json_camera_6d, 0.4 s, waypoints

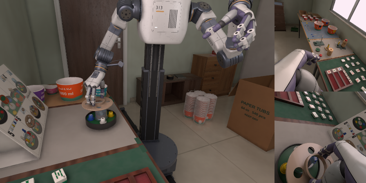R -195 39 781, -3 93 37, -39 33 -86, 61, tips 16 12 125, 24 90 128, 6 87 126, -10 42 56, -22 42 51. L 241 -157 463, -73 68 5, -32 -40 86, 96, tips 15 12 123, 21 -106 124, 4 -106 125, -13 -107 122, -28 -104 102. Base. Camera 1200, 3 -93 -36
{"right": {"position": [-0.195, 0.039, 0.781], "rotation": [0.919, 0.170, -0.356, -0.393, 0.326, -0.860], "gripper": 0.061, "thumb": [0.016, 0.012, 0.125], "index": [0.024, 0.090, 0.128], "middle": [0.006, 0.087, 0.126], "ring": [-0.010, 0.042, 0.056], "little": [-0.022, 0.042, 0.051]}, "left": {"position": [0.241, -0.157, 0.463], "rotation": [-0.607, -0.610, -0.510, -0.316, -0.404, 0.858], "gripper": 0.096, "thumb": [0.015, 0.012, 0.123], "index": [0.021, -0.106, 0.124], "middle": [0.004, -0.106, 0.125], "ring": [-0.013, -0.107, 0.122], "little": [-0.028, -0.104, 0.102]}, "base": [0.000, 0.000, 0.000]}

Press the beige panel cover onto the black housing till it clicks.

{"right": {"position": [-0.174, 0.057, 0.762], "rotation": [0.919, 0.170, -0.356, -0.393, 0.326, -0.860], "gripper": 0.047, "thumb": [0.014, 0.040, 0.119], "index": [0.023, 0.085, 0.129], "middle": [0.006, 0.063, 0.121], "ring": [-0.010, 0.043, 0.056], "little": [-0.021, 0.042, 0.051]}, "left": {"position": [0.241, -0.157, 0.463], "rotation": [-0.606, -0.610, -0.510, -0.315, -0.405, 0.858], "gripper": 0.096, "thumb": [0.015, 0.012, 0.123], "index": [0.021, -0.106, 0.124], "middle": [0.004, -0.106, 0.125], "ring": [-0.013, -0.107, 0.122], "little": [-0.028, -0.104, 0.102]}, "base": [0.000, 0.000, 0.000]}
